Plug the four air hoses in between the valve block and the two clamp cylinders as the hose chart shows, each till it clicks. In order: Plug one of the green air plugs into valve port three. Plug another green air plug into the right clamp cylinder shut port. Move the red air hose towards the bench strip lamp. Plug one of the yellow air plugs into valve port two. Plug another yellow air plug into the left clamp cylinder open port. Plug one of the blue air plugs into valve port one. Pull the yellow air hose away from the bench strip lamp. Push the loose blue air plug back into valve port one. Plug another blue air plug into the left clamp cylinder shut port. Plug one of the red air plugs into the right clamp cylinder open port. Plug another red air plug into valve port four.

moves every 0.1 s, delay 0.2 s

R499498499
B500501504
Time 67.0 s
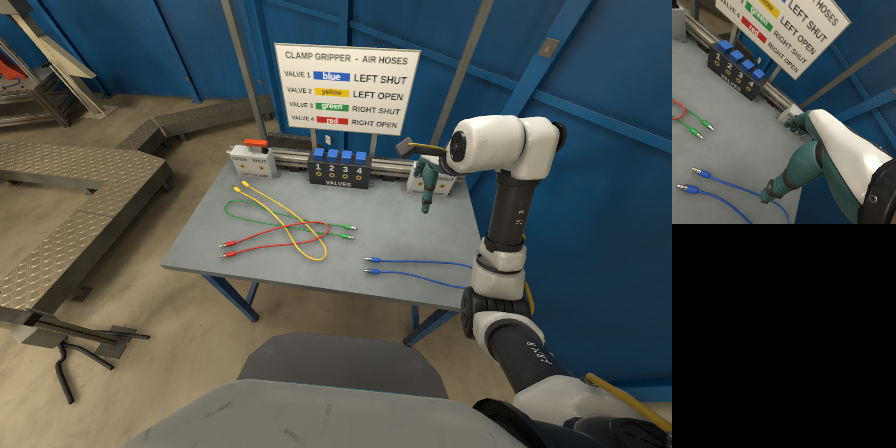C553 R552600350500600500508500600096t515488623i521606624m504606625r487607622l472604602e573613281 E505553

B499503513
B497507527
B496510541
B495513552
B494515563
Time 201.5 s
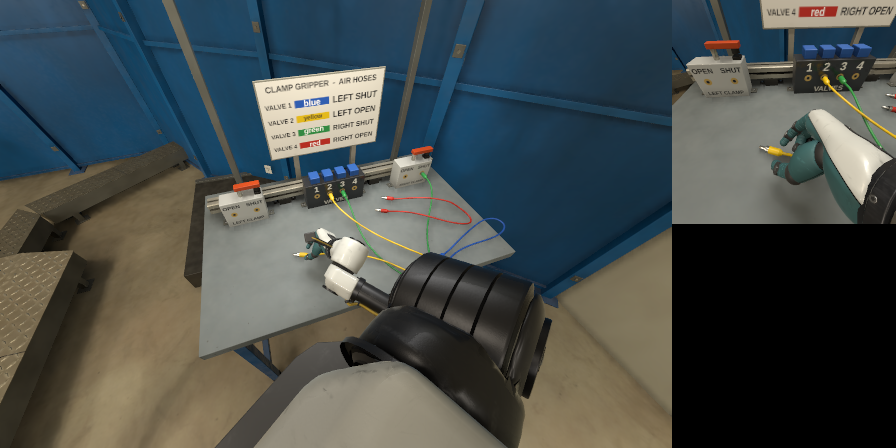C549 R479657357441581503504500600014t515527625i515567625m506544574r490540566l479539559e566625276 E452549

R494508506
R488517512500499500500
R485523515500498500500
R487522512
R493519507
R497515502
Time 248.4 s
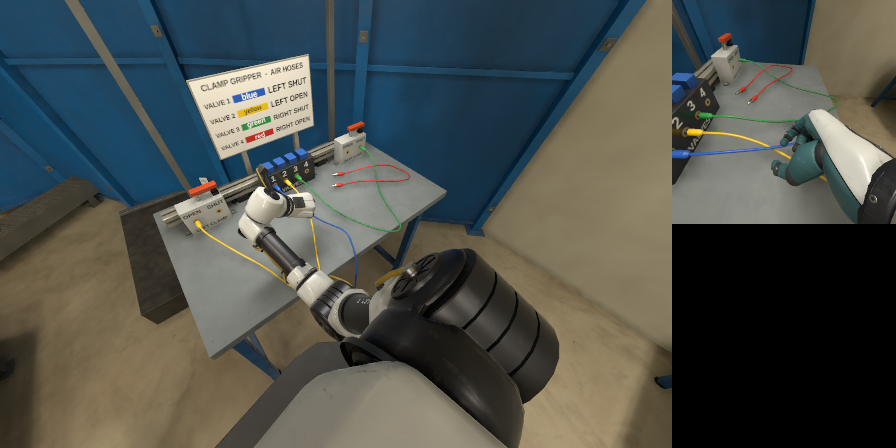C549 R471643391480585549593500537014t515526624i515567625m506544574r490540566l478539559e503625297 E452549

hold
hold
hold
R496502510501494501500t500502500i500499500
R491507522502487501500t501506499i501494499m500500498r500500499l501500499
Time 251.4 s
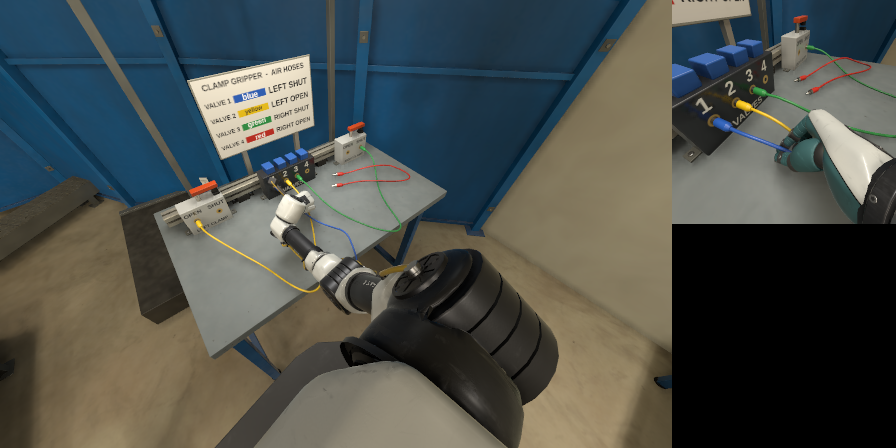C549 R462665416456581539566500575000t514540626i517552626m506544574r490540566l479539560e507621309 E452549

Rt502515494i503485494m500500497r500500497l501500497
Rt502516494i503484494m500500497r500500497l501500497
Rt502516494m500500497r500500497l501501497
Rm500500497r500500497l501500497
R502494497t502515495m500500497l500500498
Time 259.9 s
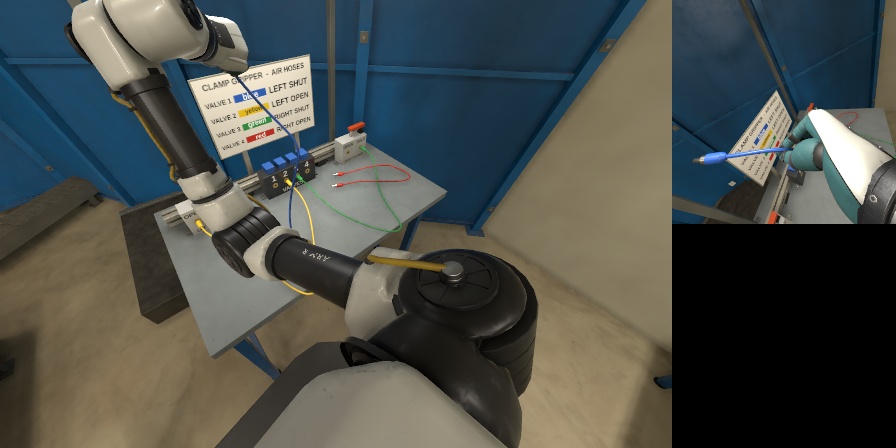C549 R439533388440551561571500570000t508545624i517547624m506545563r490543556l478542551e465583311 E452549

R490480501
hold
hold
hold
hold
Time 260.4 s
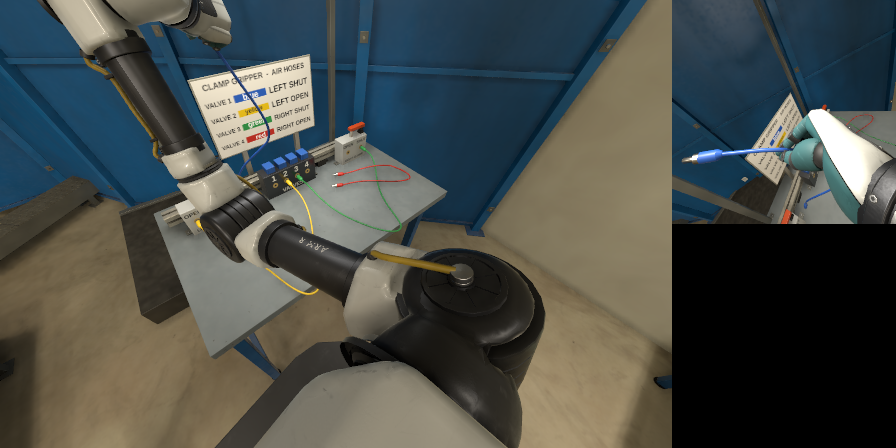C549 R434524390435548559567500574000t508545624i517547624m506545563r490543556l478542551e463575313 E452549

hold
hold
hold
hold
hold
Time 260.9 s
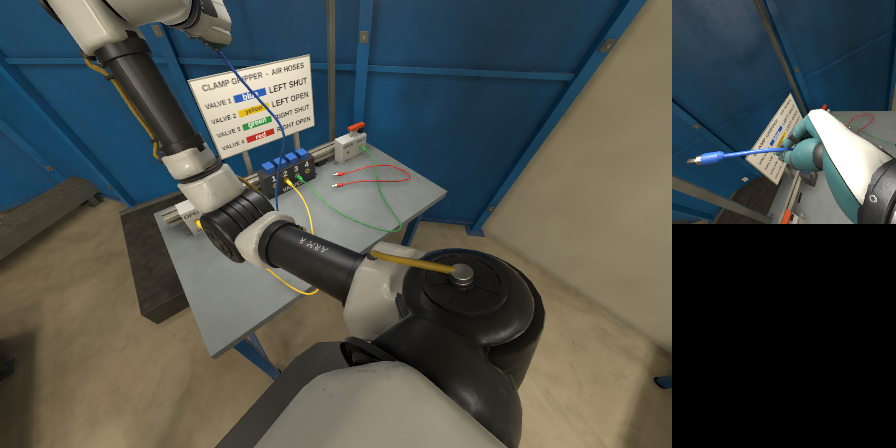C549 R434524390435547559567500574000t508545624i517547624m506545563r490543556l478542551e463575313 E452549

hold
hold
hold
hold
hold
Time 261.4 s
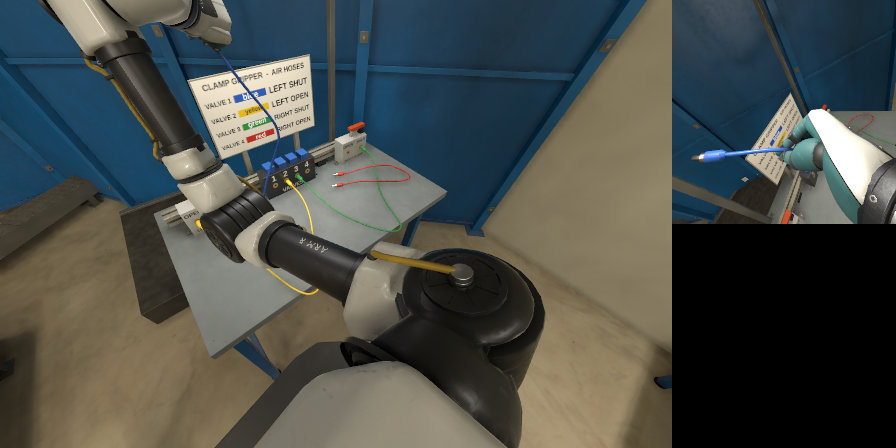C549 R434524390435548559567500574000t508545624i517547624m506545563r490543556l478542551e463575313 E452549

hold
hold
hold
hold
hold
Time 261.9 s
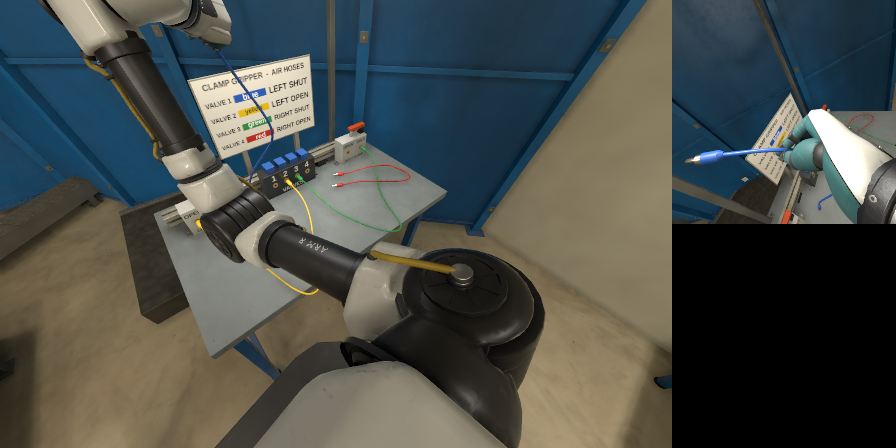C549 R434524390435548559567500574000t508545624i517547624m506545563r490543556l478542551e463575313 E452549

hold
hold
hold
hold
hold
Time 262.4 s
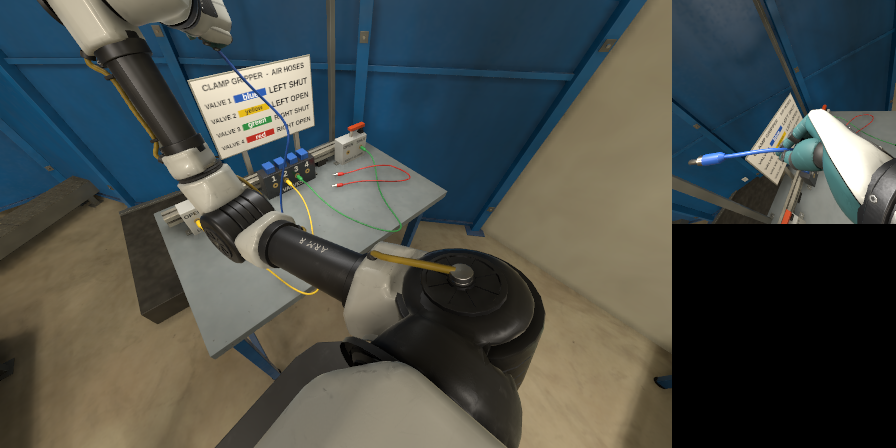C549 R434524390435548559567500574000t508545624i517547624m506545563r490543556l478542551e463575313 E452549

hold
hold
hold
hold
hold
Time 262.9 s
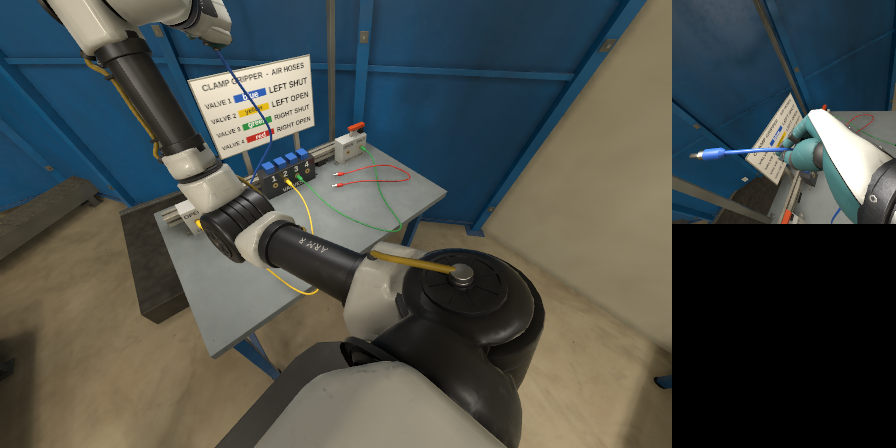C549 R434524390435548559567500574000t508545624i517547624m506545563r490543556l478542551e463575313 E452549

hold
hold
hold
hold
hold
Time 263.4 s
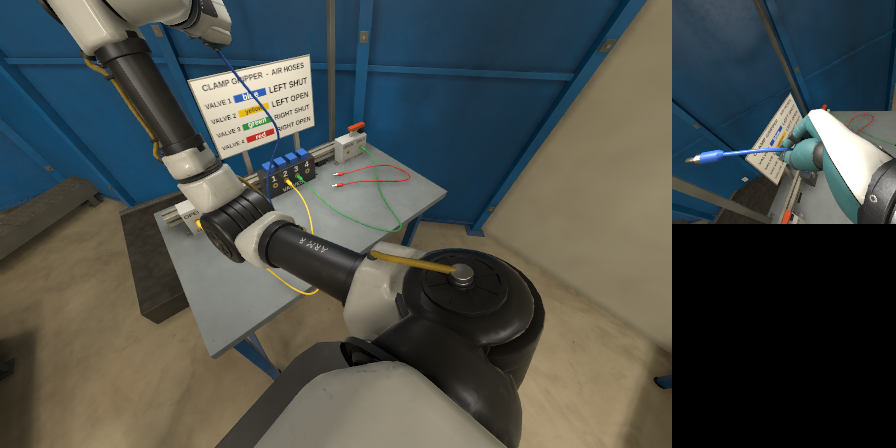C549 R434524390435548559567500574000t508545624i517547624m506545563r490543556l478542551e463575313 E452549

hold
hold
hold
hold
hold
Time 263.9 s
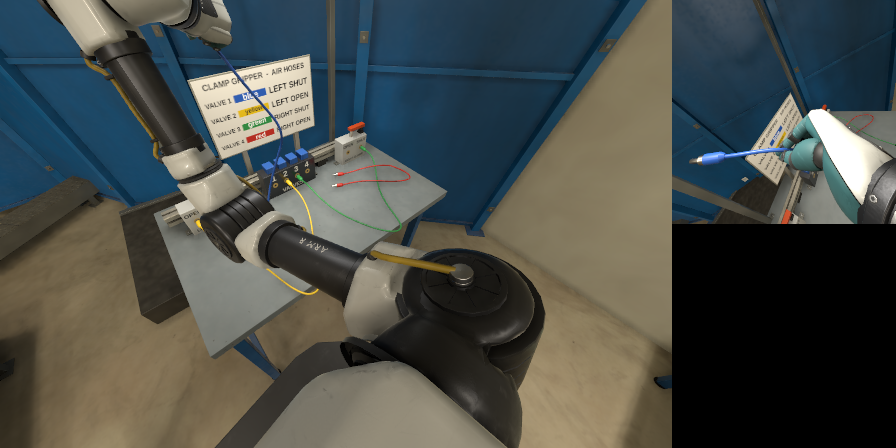C549 R434524390435548559567500574000t508545624i517547624m506545563r490543556l478542551e463575313 E452549

hold
hold
hold
hold
hold
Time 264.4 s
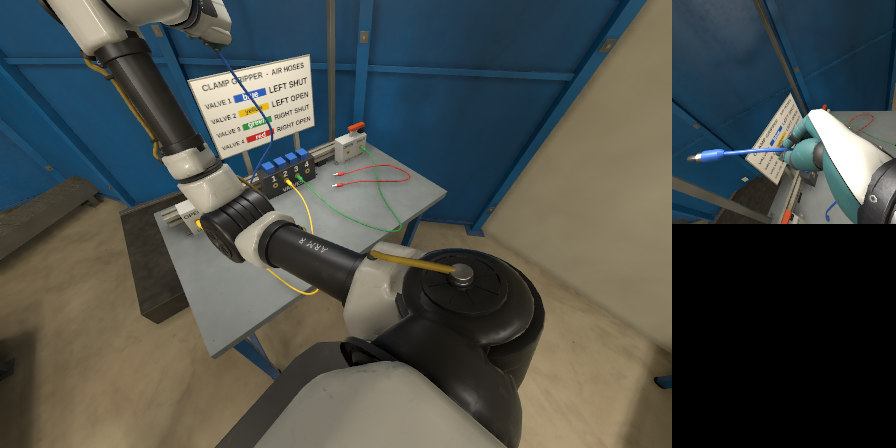C549 R434524390435548559567500574000t508545624i517547624m506545563r490543556l478542551e463575313 E452549

hold
hold
hold
hold
hold
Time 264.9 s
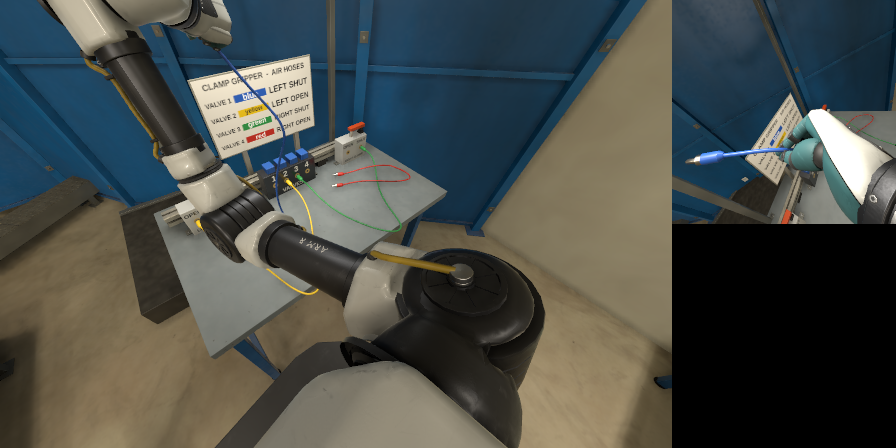C549 R434524390435548559567500574000t508545624i517547624m506545563r490543556l478542551e463575313 E452549

hold
hold
R493502500
R486506502
R481510503501499501500
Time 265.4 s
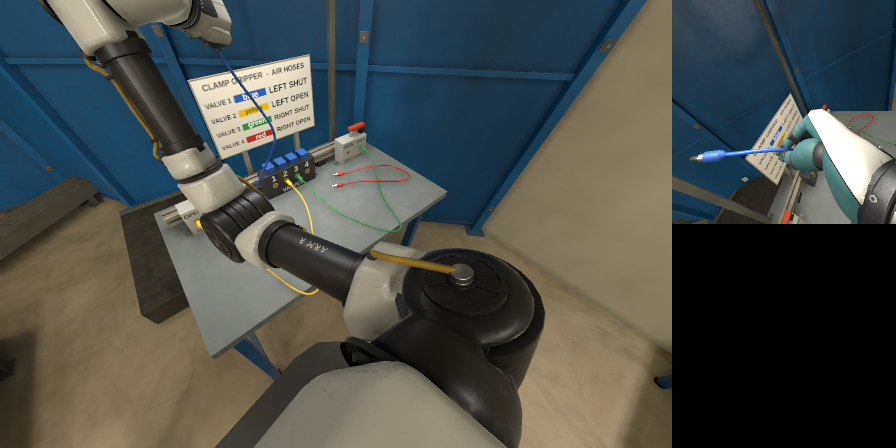C549 R434524390435547559567500574000t508545624i517547624m506545563r490543556l478542551e463575313 E452549

R482510503
R483512502
R485512501500500500500
R492513500
R499514498499500499500
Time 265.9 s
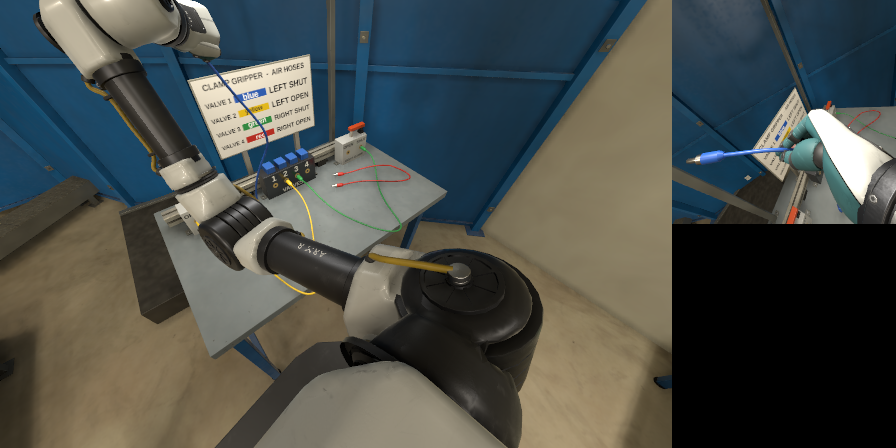C549 R426530392434547559566500575000t508545624i518547624m506545563r490543556l478542551e462577311 E452549

R504515497
R507514496499500499500
R508513495499500499500
R509512494499500499500
R510511494499500498500
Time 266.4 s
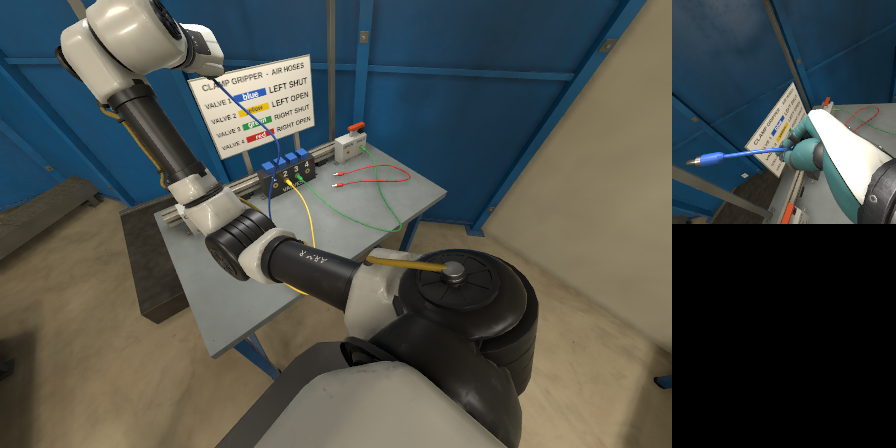C549 R426537392434548558566500575000t508545624i518547624m506545563r490543556l478542551e463582309 E452549

R512511493
R517512490499499498500
R522515488498499498500
R527516486498499498500
R529516485498499498500
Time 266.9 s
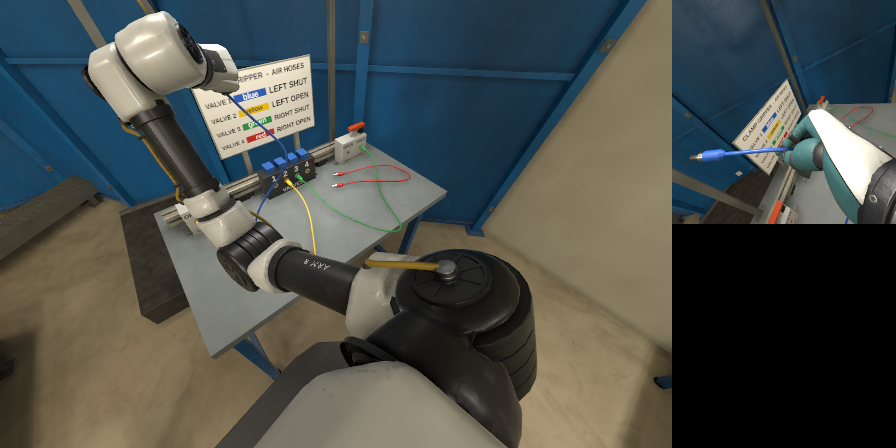C549 R432545389435551557566500575000t508545624i518547624m506545563r490543556l478542551e466589307 E452549

R529517485498499498500
R528517485498499498500
R528519486498499497500
R526519487
R525521488498499498500
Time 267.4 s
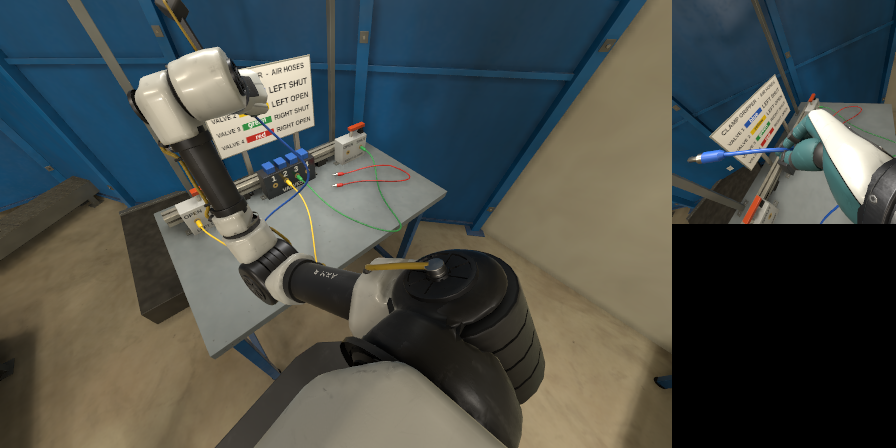C549 R446554382436555554564500576000t508545624i518547624m506545563r490543556l478542551e472599306 E452549

R524524488498499498500
R524528489498498497500
R523531490498499497500
R522533491498499497500
R522535492498499497500
